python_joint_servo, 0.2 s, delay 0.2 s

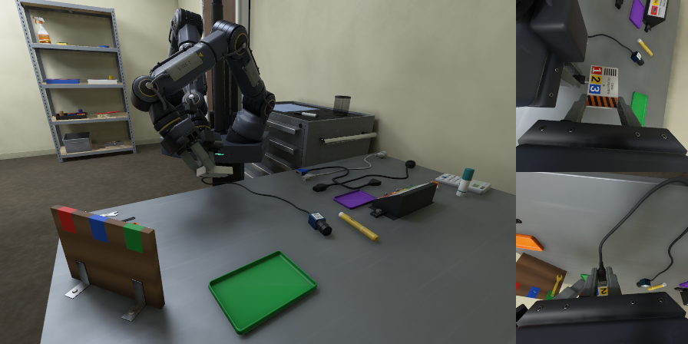R joints -60 58 -31 101 -61 -5 53, 508 135 96, 55 36 -75, -71 67 -20, 15. L joints -24 59 -4 67 -48 85 8, 567 144 132, 0 60 -80, 52 68 52, 55. Torso joints 498. Camera 1152 382 372, -92 -15 -37, -17 99 3
right.servo_j([-1.048, 1.004, -0.538, 1.767, -1.062, -0.085, 0.932])
right.gripper.move(0.015)
left.servo_j([-0.419, 1.029, -0.075, 1.164, -0.843, 1.477, 0.148])
left.gripper.move(0.055)
torso.move(0.498)

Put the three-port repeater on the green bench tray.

right.servo_j([-1.037, 1.000, -0.520, 1.757, -1.068, -0.070, 0.934])
right.gripper.move(0.000)
left.servo_j([-0.420, 1.030, -0.075, 1.163, -0.842, 1.479, 0.147])
left.gripper.move(0.045)
